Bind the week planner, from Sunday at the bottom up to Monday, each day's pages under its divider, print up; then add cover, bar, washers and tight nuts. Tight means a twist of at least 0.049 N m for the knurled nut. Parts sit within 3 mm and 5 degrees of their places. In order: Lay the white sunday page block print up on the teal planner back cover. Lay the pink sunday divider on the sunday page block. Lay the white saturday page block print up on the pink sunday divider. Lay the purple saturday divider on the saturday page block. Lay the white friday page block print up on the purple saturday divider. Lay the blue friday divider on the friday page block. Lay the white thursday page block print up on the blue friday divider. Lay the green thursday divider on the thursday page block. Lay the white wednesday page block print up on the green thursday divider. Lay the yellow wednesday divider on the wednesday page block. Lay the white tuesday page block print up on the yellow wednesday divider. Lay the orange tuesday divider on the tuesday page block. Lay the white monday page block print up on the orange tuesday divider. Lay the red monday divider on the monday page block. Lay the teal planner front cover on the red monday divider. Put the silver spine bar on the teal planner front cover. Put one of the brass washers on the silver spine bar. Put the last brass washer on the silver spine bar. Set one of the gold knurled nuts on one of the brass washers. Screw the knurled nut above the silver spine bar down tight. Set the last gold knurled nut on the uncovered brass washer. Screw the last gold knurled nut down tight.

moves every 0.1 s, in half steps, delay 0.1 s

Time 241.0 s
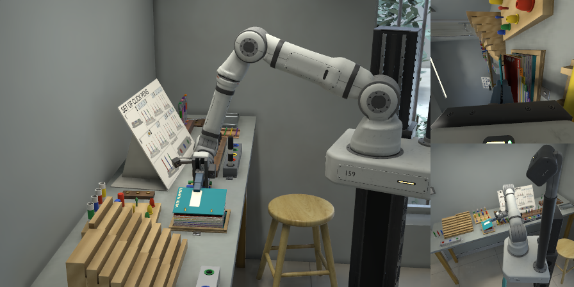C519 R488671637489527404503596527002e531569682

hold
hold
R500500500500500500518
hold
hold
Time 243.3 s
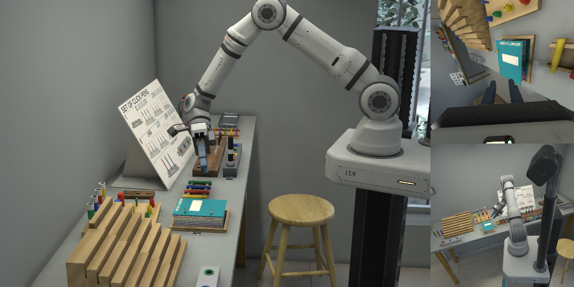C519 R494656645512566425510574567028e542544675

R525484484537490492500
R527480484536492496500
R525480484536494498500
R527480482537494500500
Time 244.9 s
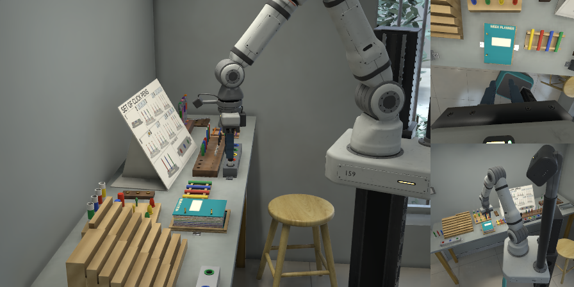C519 R512640631500600500495500600028e576514644

hold
hold
B499500496
B497500489
B494500479
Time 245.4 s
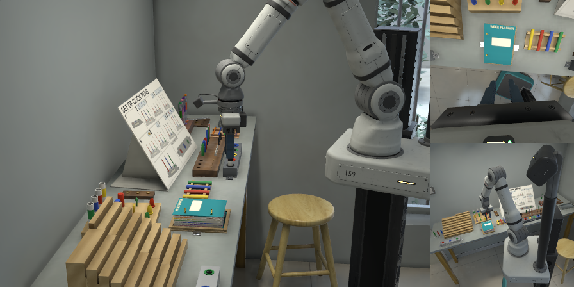C519 R512640631500600500495500600028e576514645

R500498502 B492500468
B490500457
R498500502 B488500446
B486500437
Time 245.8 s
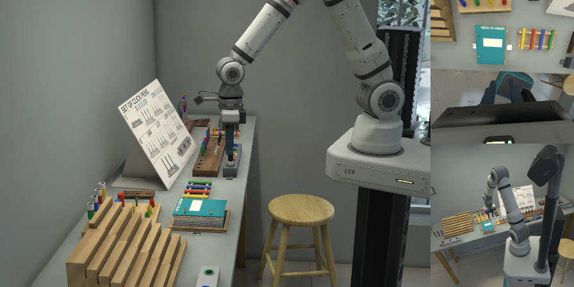C519 R512640640500600500500500600028e576514650

B484500427
B482500417
R500500502 B480500408
B480500399
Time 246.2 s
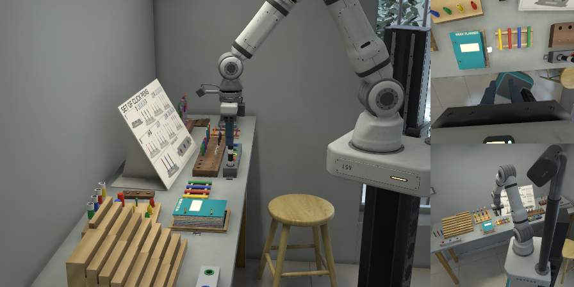C519 R513640661500600500513500599028e579514663

B479500390
B477501383
R502498502 B476501378
B477499375
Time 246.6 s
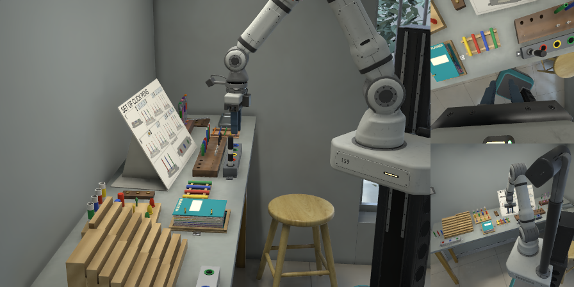C519 R520640692500600500533500594028e585514680

B475501369
R502500500 B473503367
B476499371
B476499372
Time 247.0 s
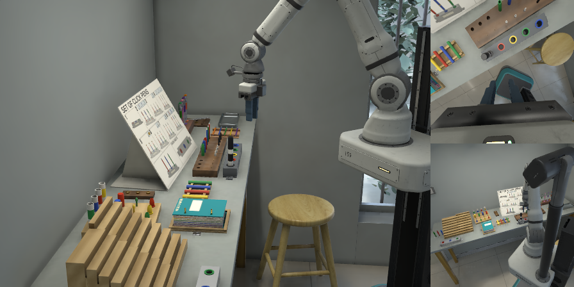C519 R536639727499600500555500584028e595514699

B473504377
B474501382
B477497388
B476501391
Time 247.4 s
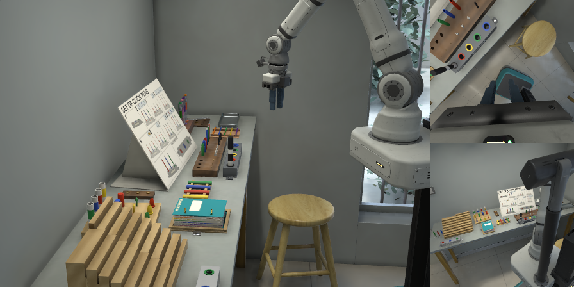C519 R560638757499600501575501567028e609514716

B477503396
R506492490 B481498407
B481499412
R498502500 B481503421
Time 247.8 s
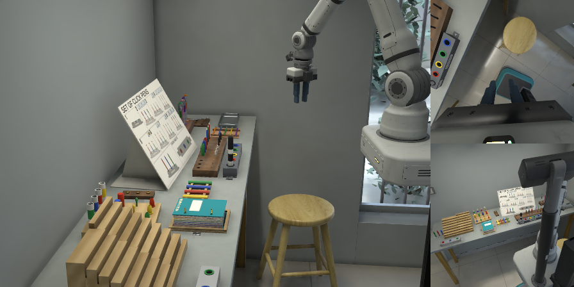C519 R584639780499600500587500549028e625514728

B485499430
B488499437
R495506505 B489501448
B492500457
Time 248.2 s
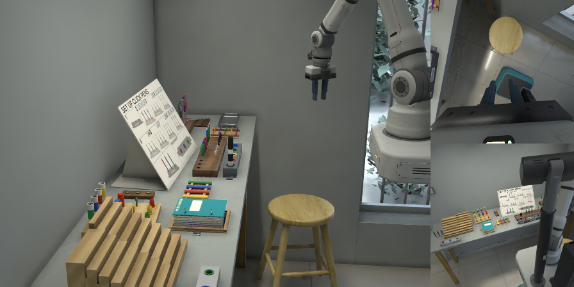C519 R604640791500600500593500536028e637514733

B496499467
R495504505
hold
R499496496
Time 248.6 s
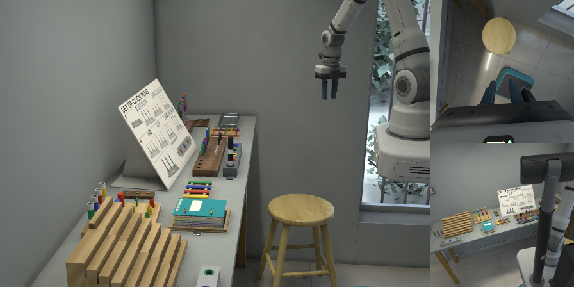C519 R613640794500600500596500529028e642514735

hold
hold
hold
R502500500
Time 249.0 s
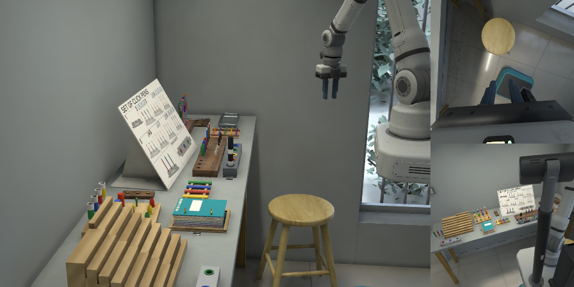C519 R614640794500600500596500528028e642514735

hold
hold
hold
B502500500
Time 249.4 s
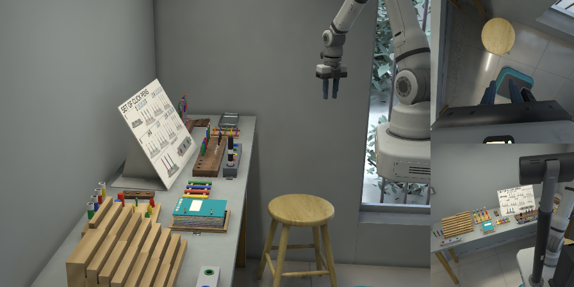C519 R614640794500600500596500528028e642514735

B507500501
B515500501
B523500502
B531501506
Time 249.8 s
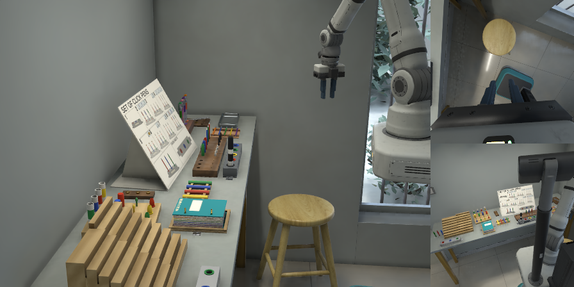C519 R610640796499600500596501528028e639514736

B537501508
B542501510
B546502511
B549502513
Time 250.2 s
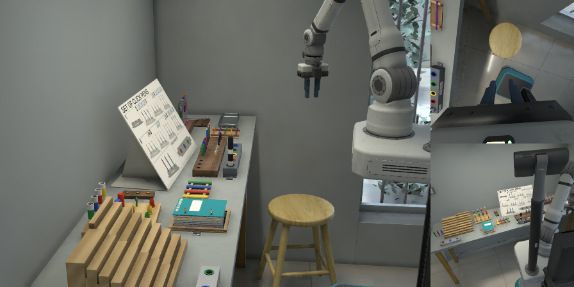C519 R594640800499600500596500528028e624514740

B550502513
B549503512
B546503511
B543503508
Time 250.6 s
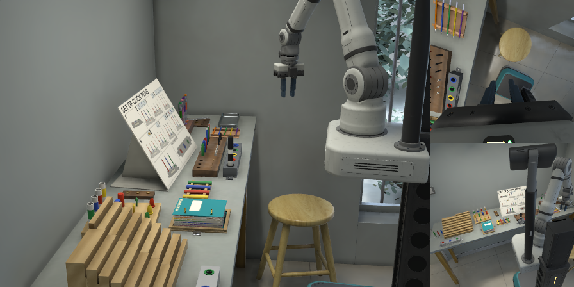C519 R571640803500600500595500530028e603514744

B538504506
B531504503
B523504499
B515504495
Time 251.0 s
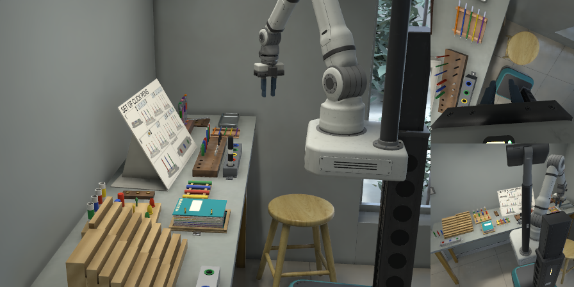C519 R553640805500600500595500532028e586514747

B507504495
hold
hold
hold
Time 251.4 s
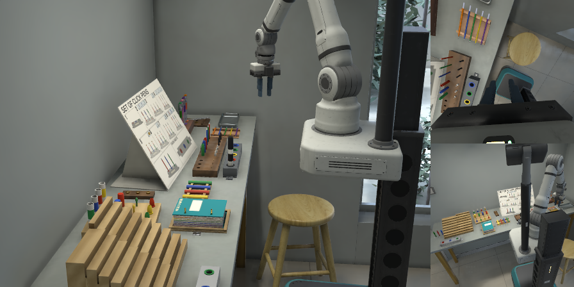C519 R551640805500600500595500532028e582514747

hold
B502500500
B508500501
B517500501
B526500501
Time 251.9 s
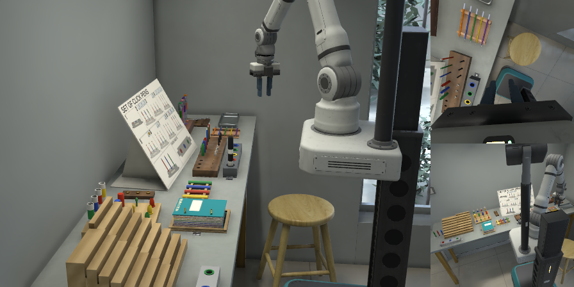C519 R550640806499600500595501532028e580514748

B534500500
B541499500
B545499500
B547499501
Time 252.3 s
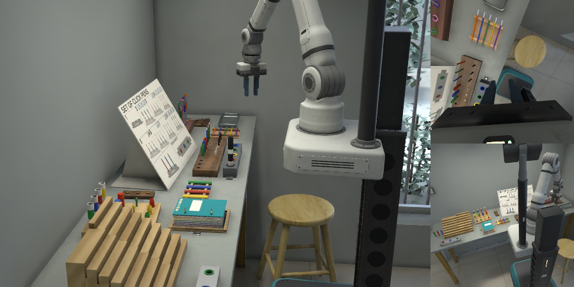C519 R535640808499600500594500533028e566514750

B547499502
B544499502
B539500503
B532500503
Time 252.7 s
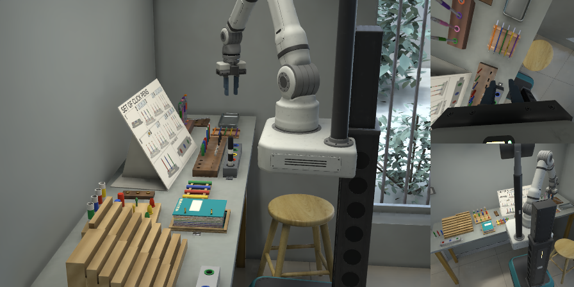C519 R516640812500600500594500533028e547514754

B524500502
B514500501
hold
hold
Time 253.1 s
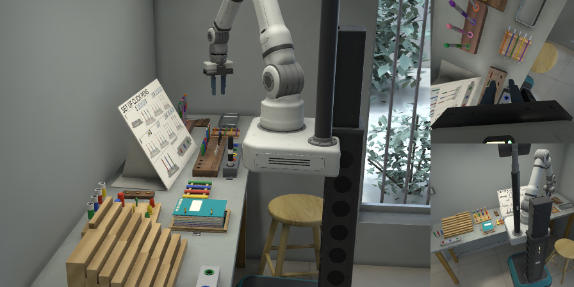C519 R505640813500600500594500533028e536514756

hold
hold
R496500511500490500500 B500500500
R495502524500480498500
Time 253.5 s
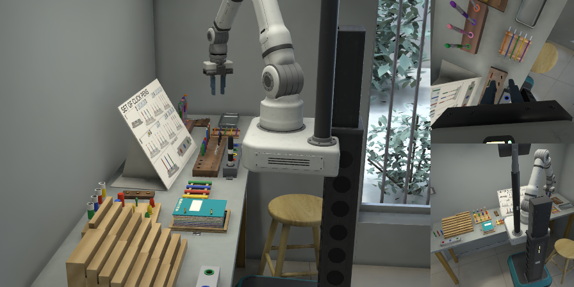C519 R505640813500600500594500533028e536514756

R491504541500472498500
R487504558500466500500
R485504567500462500500
R484506571500462500500
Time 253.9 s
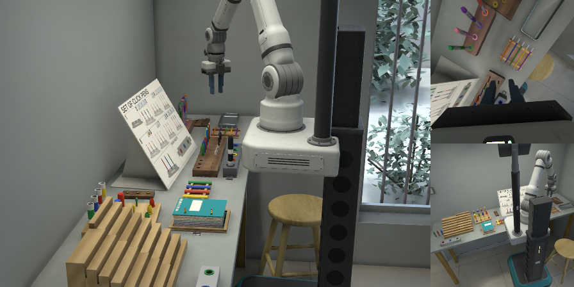C519 R503640822500600500586500551028e534517761

R484506571500462500500
R484506571500462500500
R484506571500462500500
R482508572500462500500
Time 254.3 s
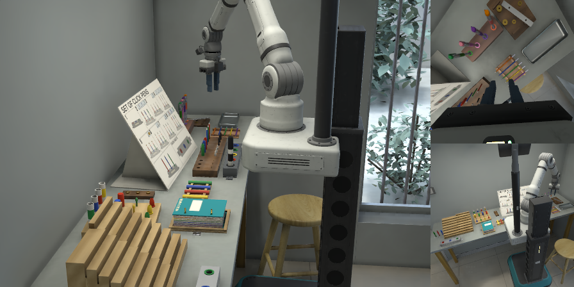C519 R500642837500600499568500573028e531525771

R481510570502462502500
R481514570502462502500
R481518568500462500500
R478524567500464500500
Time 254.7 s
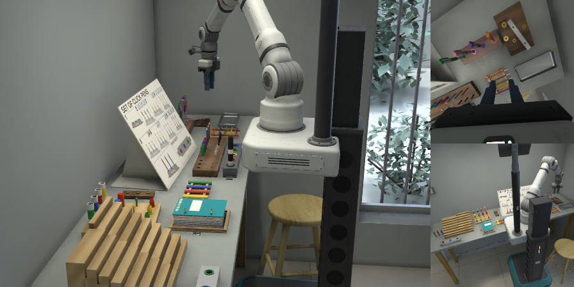C519 R496644852500600500544500590028e528534781

R476528565502464500500
R475530561502462500500
R475536559500462500500
R476540557500462502500
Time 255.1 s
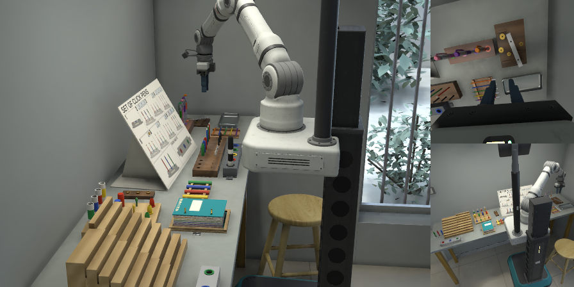C519 R491650866500600500518500598028e524547791

R477542552500462502500
R478538546502464500500
R481530535502470500500
R487518524500476500500
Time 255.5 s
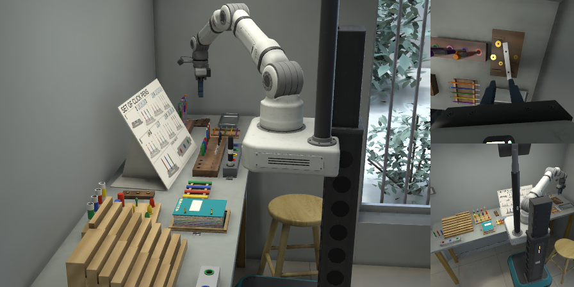C519 R486658877500600499489501599028e520563799

R494508512500486500500
hold
hold
hold
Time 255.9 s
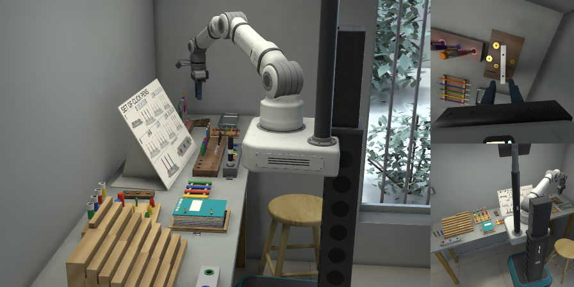C519 R484661881501600499478501598028e519570801

R498508500500502502500
R492520500500504502500
R484542500500508500500
R475558500500508500500
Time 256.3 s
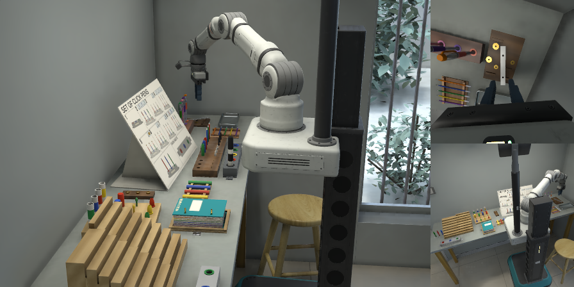C519 R483663880500600500479500598028e519570801

R473566500500508500500
R475560500500508500500
R482546500500508500500
R488530501502506500500
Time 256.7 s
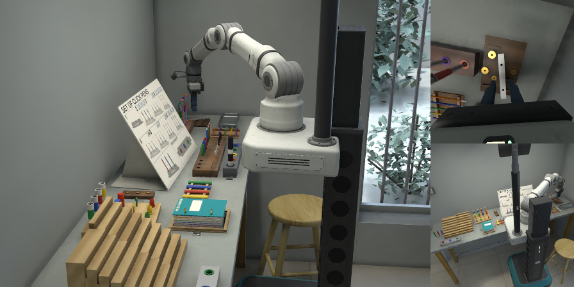C519 R478676880500600499486501599028e515581803

R496514499
hold
hold
hold
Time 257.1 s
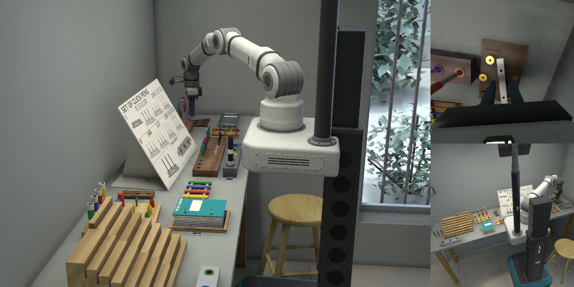C519 R476680880500600500488500599028e514585803

R500506500
R500512500
R502520500
R502522500
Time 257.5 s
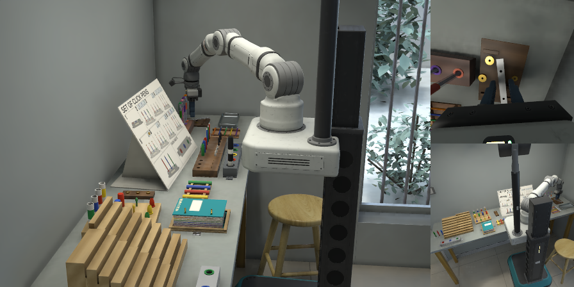C519 R476682880500600500488500599028e514586803

R502522500
R500516500
hold
hold
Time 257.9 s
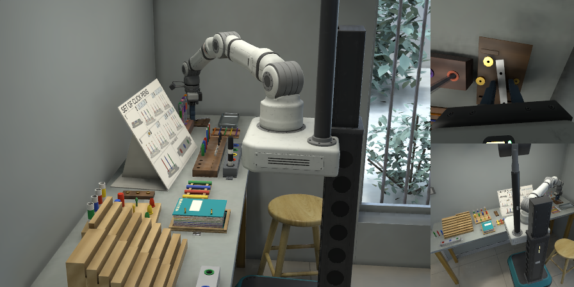C519 R476686880500600500488500599028e514589804

R500500500500500500492
hold
hold
hold
R500500500500500500492
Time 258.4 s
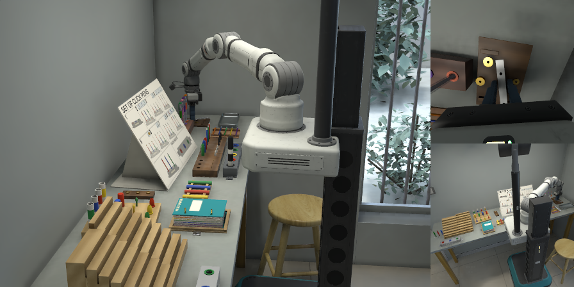C519 R476686880500600500488500599020e514589804

hold
R500500500500500500493
hold
R500500498500500500493
hold
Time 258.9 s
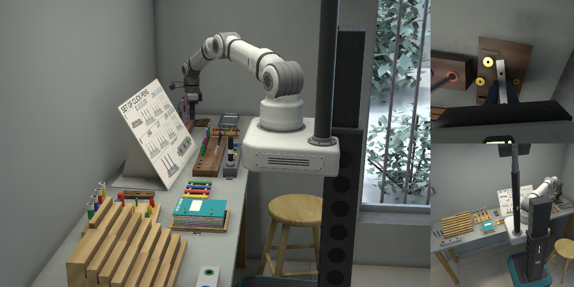C519 R476686880500600500488500599016e514589804

R500500500
hold
hold
R500488500
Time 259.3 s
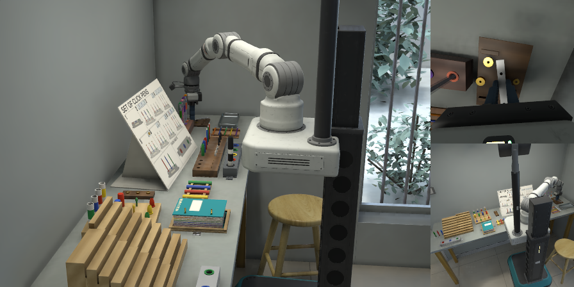C519 R476686880500600500488500599016e514589804

R500474500
R502452500
R502432500500502500500
R504412499500512500500
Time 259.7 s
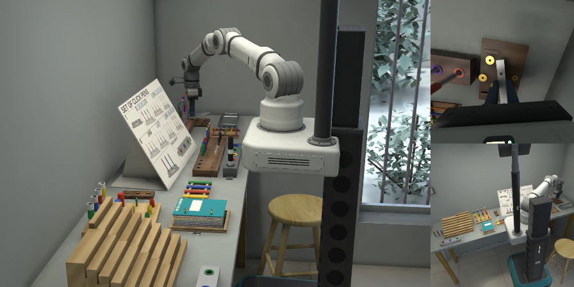C519 R476679880500600500488500599016e514585803

R507398496498520500500
R509390494498524500500
R507392486500524500500
R506406462500524500500
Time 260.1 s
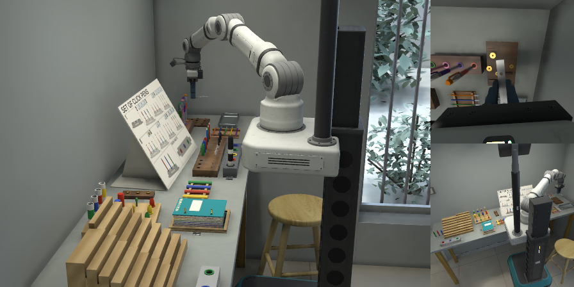C519 R478657879500600500503500600016e516571800

R507424433500522500500
R508452408500518500500
R507478396498516500500
R506494390498516498500
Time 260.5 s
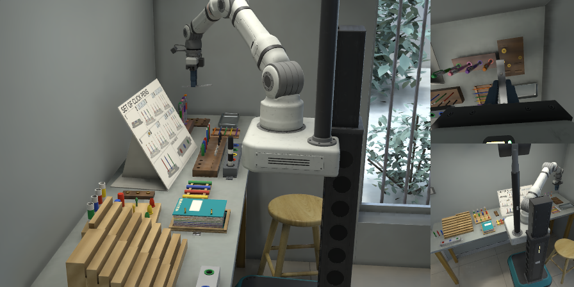C519 R479643864500600501518499598016e519549790

R506498390498516498500
R505498388500514500500
R505498388500514500500
R506498390498514500500
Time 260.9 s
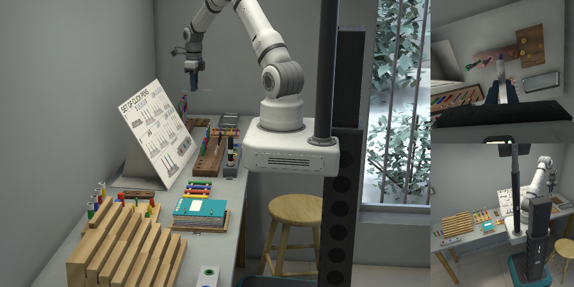C519 R480643840500600501529499596016e521533776

R506500390498514500500
R504500390498512500500
R503498388498510498500
R501498389498508498500
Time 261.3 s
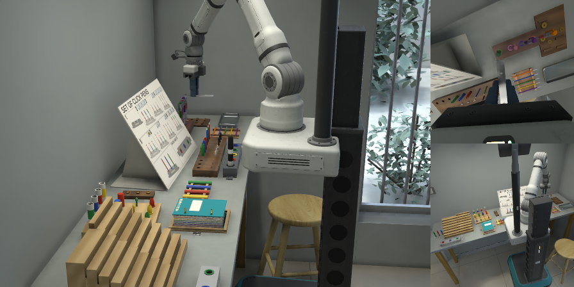C519 R481643816500600500539500592016e523522763

R499498389500506500500
R497498390500506500500
R497498390
R496498392498502500500
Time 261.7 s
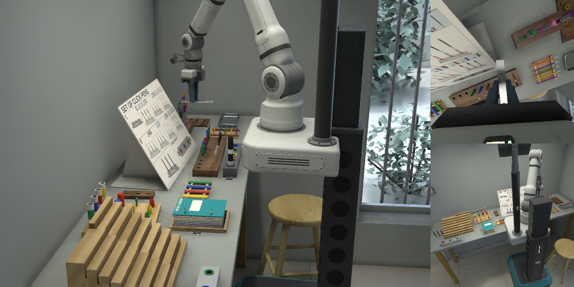C519 R481642792500600501543499590016e525515749

R493500391
R491500391498498500500
R489500390498496500500
R487498390498494500500
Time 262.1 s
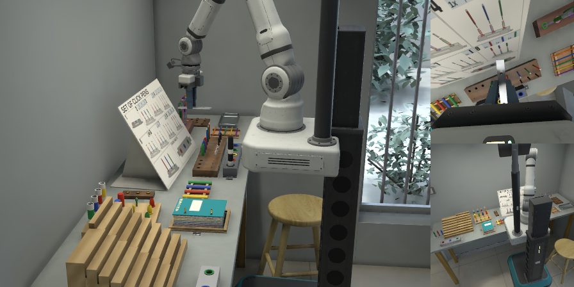C519 R479642769500600500543500590016e527510737

R485498391500492500500
R486500392500490500500
R486500392498490500500
R487502390498488500500
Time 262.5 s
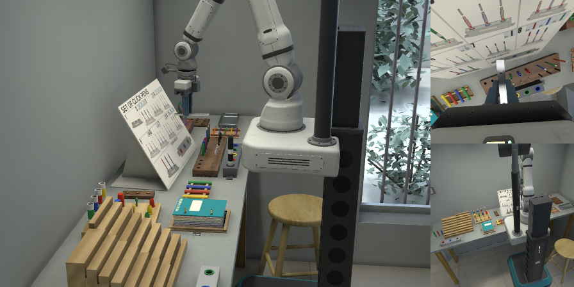C519 R477642745500600501538499593016e528508727

R487506390498486500500
R489508390498486500500
R491512391498488500500
R493514391498488500500
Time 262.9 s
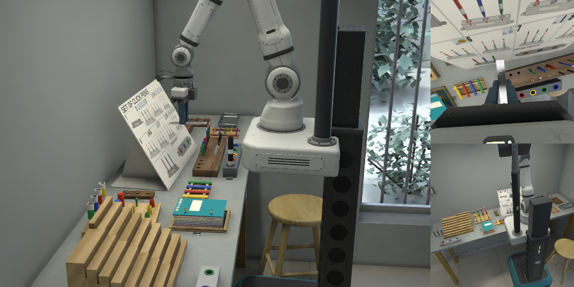C519 R475644722500600501529499596016e527508718

R495518390498486498500
R498522392498486498500
R498526392498488500500
R502528393498490500500
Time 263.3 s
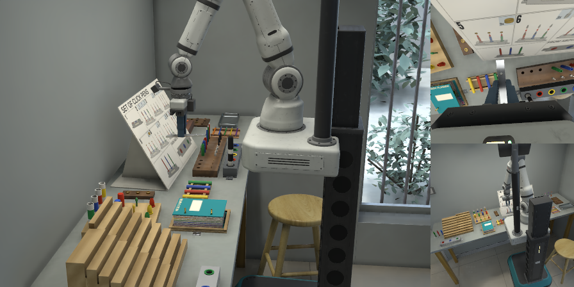C519 R474648698500600501520499598016e523509709

R504532392498492500500
R504534394498492500500
R506536394498492500500
R506538394498494500500
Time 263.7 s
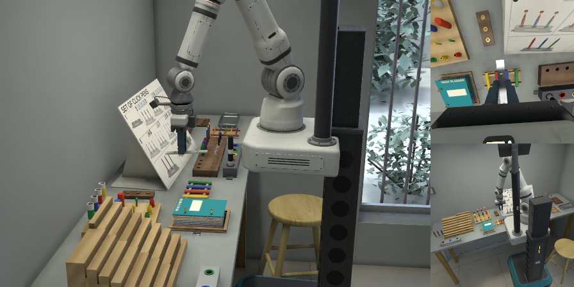C519 R476655676500600501514499599016e517513696

R509538395498496500500
R509538395
R508536393500498498500
R510530393
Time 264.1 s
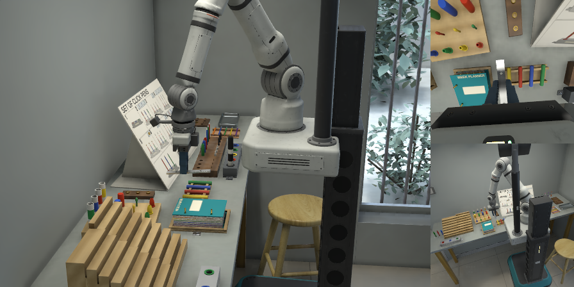C519 R478663653500600500512500599016e513520681

R515524394498500500500
R515518404498504500500
R514512419498506500500
R509508442498502500500
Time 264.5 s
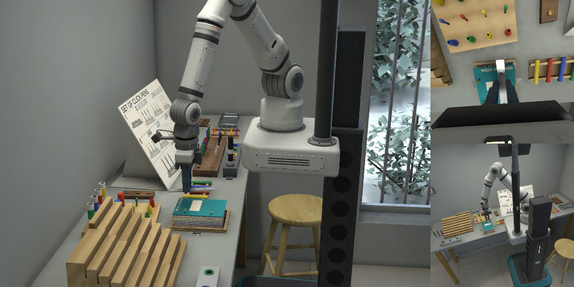C519 R482668632500600501513499599016e513527667

R506504464498498500500
R502502483
R499500494500498500500
R500498500
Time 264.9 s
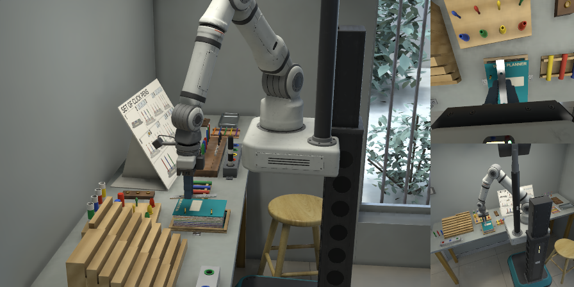C519 R483669625500600500513500599016e514530662

hold
hold
hold
R503502493500500502500
R509506484501500506500
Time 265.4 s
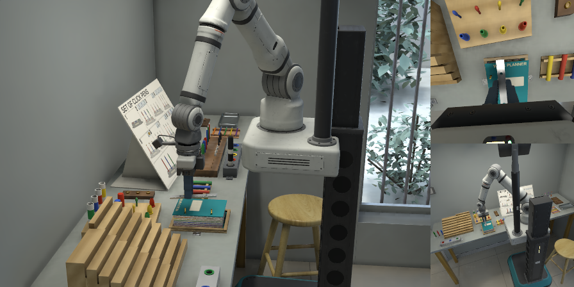C519 R483669625500600500512500599016e514530662

R513508475500500510500
R514510470501500512500
R512512473500500510500
R509512477502500508500
